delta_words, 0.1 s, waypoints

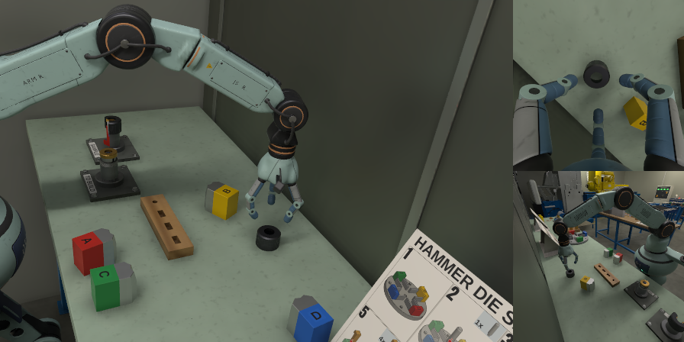R 107 626 944, -1 100 0, -85 -1 53, 70, tips 0 -43 147, 38 21 147, -37 21 146. Base. Camera 728, 6 49 87, 99 -11 0

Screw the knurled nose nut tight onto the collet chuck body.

R right 4 down 28 near 2 tipright 1 open 1t500500500i500500500m500500500 B500500500
